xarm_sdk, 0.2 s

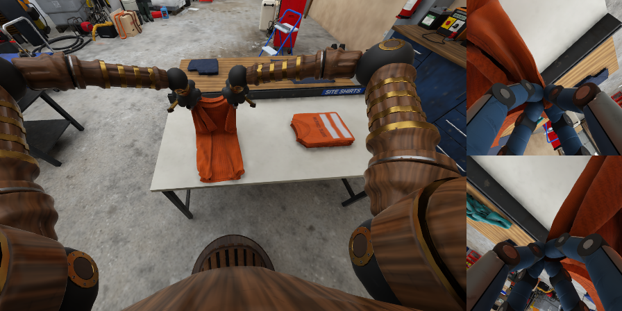R 869 -75 271, 64 1 -77, -2 100 0, 0, tips 0 -8 179, 13 0 175, -2 11 180, -12 2 179. L 866 158 274, 64 1 -77, -2 100 0, 5, tips 0 12 179, 13 -1 179, 0 -13 180, -13 -2 180. Base. Head -5 55. Camera 112 -6 805, 57 -5 -82, -9 -100 0
right.set_servo_cartesian([869.1, -74.7, 271.4, -179.7, 39.7, -178.8])
right.set_gripper_position(0)
right.move_thumb(0.0, -8.3, 179.4)
right.move_index(13.4, -0.5, 175.3)
right.move_middle(-2.0, 11.0, 180.2)
right.move_ring(-11.8, 1.8, 178.9)
left.set_servo_cartesian([866.4, 158.2, 273.8, 179.9, 39.9, -179.1])
left.set_gripper_position(21)
left.move_thumb(0.0, 11.6, 179.1)
left.move_index(12.9, -1.0, 179.3)
left.move_middle(-0.1, -12.8, 180.1)
left.move_ring(-13.3, -1.8, 179.7)
base.move(0.0, 0.0, 0.0)
head.move(-5.0, 54.9)

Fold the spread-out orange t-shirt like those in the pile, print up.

right.set_servo_cartesian([887.0, -76.0, 272.6, -179.8, 39.9, -178.8])
right.move_thumb(0.0, 23.3, 155.6)
right.move_index(-20.7, 0.1, 148.2)
right.move_middle(-0.1, -33.8, 142.3)
right.move_ring(30.1, -0.1, 144.0)
left.set_servo_cartesian([883.8, 157.4, 274.1, 179.9, 40.1, -179.1])
left.set_gripper_position(0)
left.move_thumb(0.0, -20.0, 156.0)
left.move_index(-31.5, 0.4, 142.6)
left.move_middle(-0.4, 31.8, 142.0)
left.move_ring(31.5, -0.3, 142.3)
base.move(-15.6, 0.9, 0.0)
head.move(-5.1, 55.0)
